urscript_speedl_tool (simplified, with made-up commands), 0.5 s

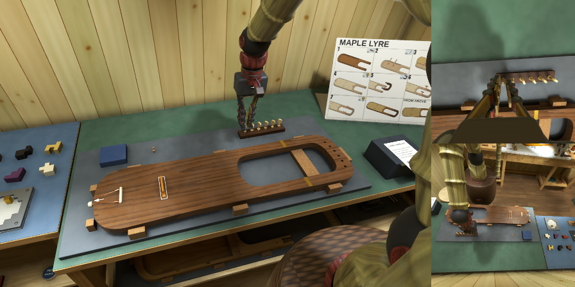R 106 545 692, -1 100 0, 97 1 23, 13. Camera 622, 0 68 73, 100 0 0

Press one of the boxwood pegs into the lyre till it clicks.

speedl(in_tool([0.000, 0.000, 0.017, 0.00, 0.00, -0.01]), a=5)
rq_move(230)
